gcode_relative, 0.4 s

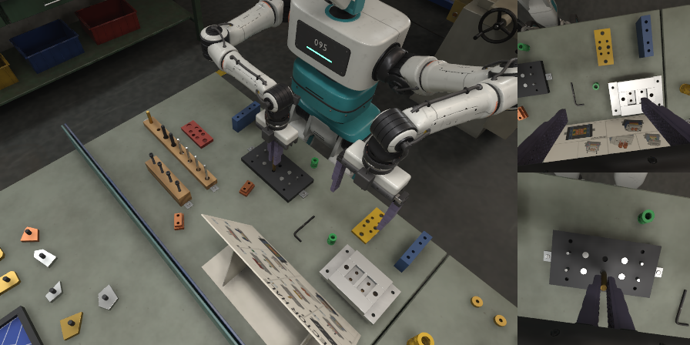R 388 72 87, 0 1 -100, 0 100 1, 11. L 435 393 261, 0 0 -100, 0 100 0, 128. Base. Camera 893 542 983, -39 -42 -82, -74 67 1

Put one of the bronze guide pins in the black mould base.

T1 G91 G1 X0.0 Y-2.0 Z-6.0 A0.0 B0.0 C0.0 S0.0
